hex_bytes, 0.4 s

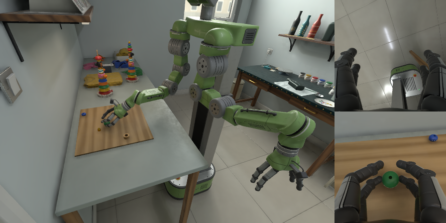R -355 610 780, -79 57 -22, -27 0 96, 23, tips 18 -20 147, 18 20 147, -18 25 148, -18 -25 148. L 434 540 345, 9 98 -17, -100 9 1, 126, tips 18 74 147, 18 -74 147, -18 -74 147, -18 74 147. Base. Camera 664, 2 56 83, 100 -4 0

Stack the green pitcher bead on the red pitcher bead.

8488017D3800800800CEC8008008008008008008007D78008008337EA800800800800800800000800800800800800800800800800800800800800800800
